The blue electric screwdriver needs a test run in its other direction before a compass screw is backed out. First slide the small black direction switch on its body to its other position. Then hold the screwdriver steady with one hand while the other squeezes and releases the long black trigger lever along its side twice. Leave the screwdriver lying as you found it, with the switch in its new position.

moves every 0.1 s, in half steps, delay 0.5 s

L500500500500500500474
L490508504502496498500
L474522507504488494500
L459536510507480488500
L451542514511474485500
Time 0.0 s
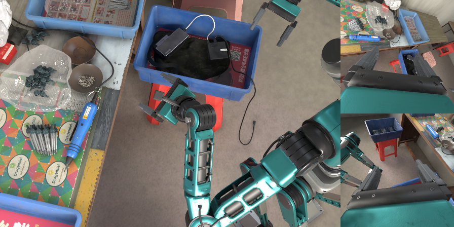C564 R578813470450555434414474544094e672809488 L488788407446556563558470576094e521808319

L451544514511470485500
L453542512511470485500
L455540510513470483500
L460540508513468483500
L461540510511468483500e491508526
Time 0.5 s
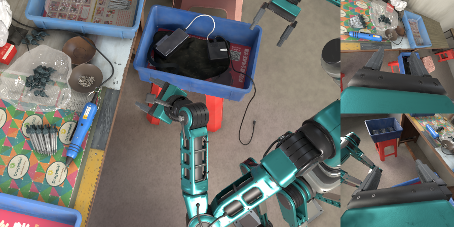C564 R578813470450555434414474544094e672809488 L482793409443557559547464581068e521808319

L463538510511470483500e490514532
L464538508511470485500
L466538506511470485500
L468536506511470483500
L468538506511470483500
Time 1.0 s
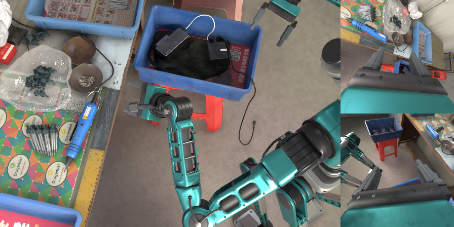C564 R578813470450555434414474544094e672809488 L469805412436561547515449585068e519808323

L468538508511468485500
L468540508511468485500
L470540507513470483500
L470540507513470483500
L470542507511470485500
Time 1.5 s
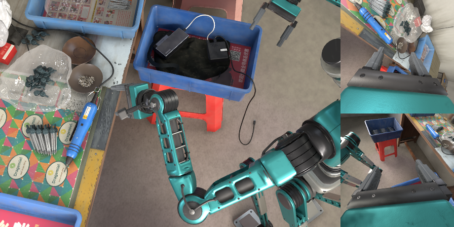C564 R578813470450555434414474544094e672809488 L459816414435567535481441579068e517812332

L470546507511470485500
L470548509511470483500
L470550509511470483500
L470554509511470485500
L470560509511470485500
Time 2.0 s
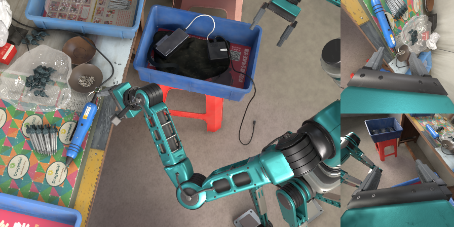C564 R578813470450555434414474544094e672809488 L450827416438575524450439561068e517817344

L474558507511472486500
L480548505508480490500
L488530501504488494500
L496512500
hold
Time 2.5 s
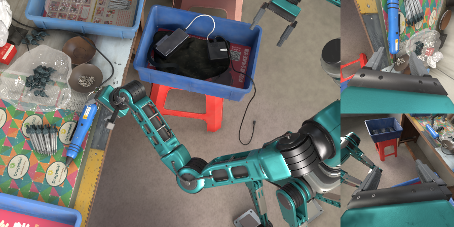C564 R578813470450555434414474544094e672809488 L442841418445582515426444537068e518820356

L498500500500500500500
hold
L500500500500500500487
L496506500
L490518504
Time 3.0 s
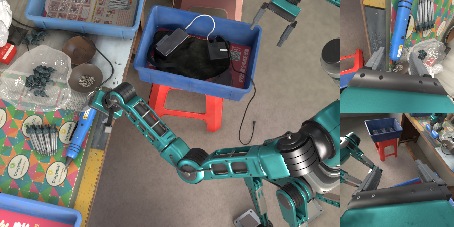C564 R578813470450555434414474544094e672809488 L438850419449585512418448523068e518820363

L484530505500502500500
L480536507
L480536507
L482534507
L484528503
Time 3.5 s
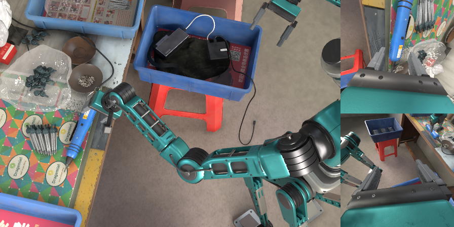C564 R578813470450555434414474544094e672809488 L437852419449585512418448523057e518820364

L488522503
L492516504
L494510502
L496504500
L498502500
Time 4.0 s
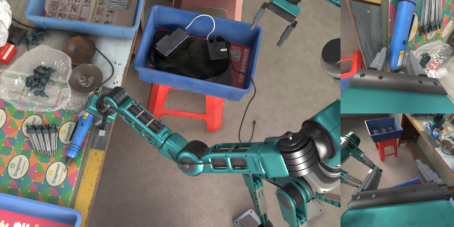C564 R578813470450555434414474544094e672809488 L432861421449585512418448524055e518819369

L498502500
L500502500
L502502500
L502502500500500498460
L500502500500500498460
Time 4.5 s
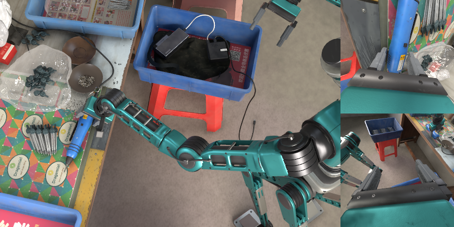C564 R578813470450555434414474544094e672809488 L430864421449585512418448524055e518817371

L500502500500500500460
L500500500500500500460
L500500500500500500490
L500500500500500500490
L500500500500500500490
hold
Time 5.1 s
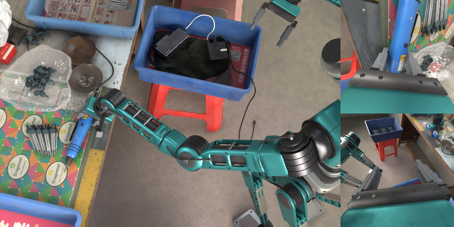C564 R578813470450555434414474544094e672809488 L430865422450585513418448524047e518817372

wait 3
L502488500
L508474500
L518448505502496500500
L532432510502490496500
L543434516502480490500
L551444518505472486500
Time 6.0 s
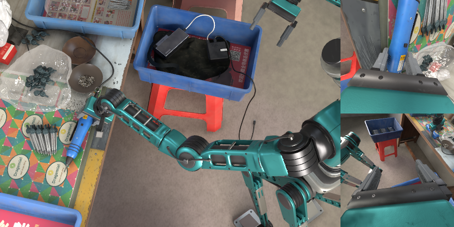C564 R578813470450555434414474544094e672809488 L430865421450586513418448524047e518817372

L555452521507468484500
L553460521507466484500e510498533
L553466521507468484500e512500535
L553470521507468484500
L551474518507466484500
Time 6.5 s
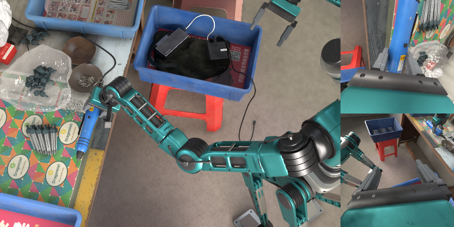C564 R578813470450555433414474544094e672809488 L438851424454588509413453513047e518817370

L549476520507466484500
L549478520507466484500
R500500500500500500460 L549480520507466484500
R494498494504506500460 L549482518507468484500
R488496489510510502460 L549482518507468484500
